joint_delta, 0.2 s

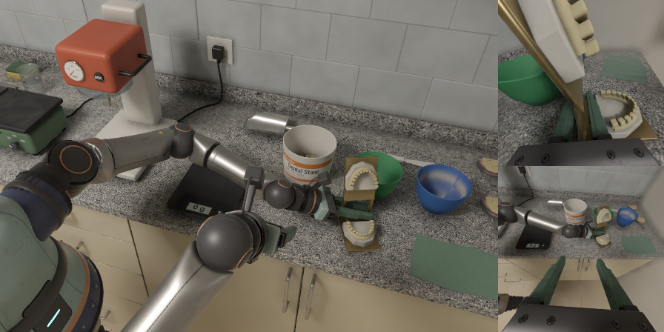R joints 96 -7 -57 58 -86 75 -20, 486 200 255, 7 74 -66, 100 -9 0, 61. L joints 50 63 -59 83 4 -39 -102, 647 506 25, 88 36 -32, 38 -93 1, 20. Torso joints 281. Camera 602 -279 829, -23 71 -67, 95 31 0

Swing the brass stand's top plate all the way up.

R500500500499500500500500 L475550508592498457526500
